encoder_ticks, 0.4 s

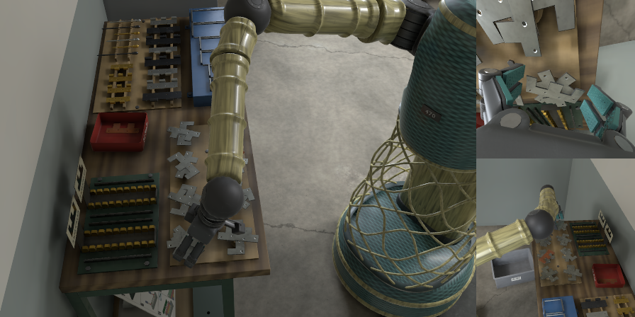R joints 109 20 59 79 93 79 -63, 909 -107 39, 18 -31 -93, 88 48 1, 106. Torso joints 558. Camera 1198 470 1038, -40 -54 -74, -80 60 -1
3285,2272,2722,2945,3108,2951,1330,106,558

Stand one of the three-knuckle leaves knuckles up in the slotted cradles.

3280,2272,2719,2946,3104,2944,1327,106,558
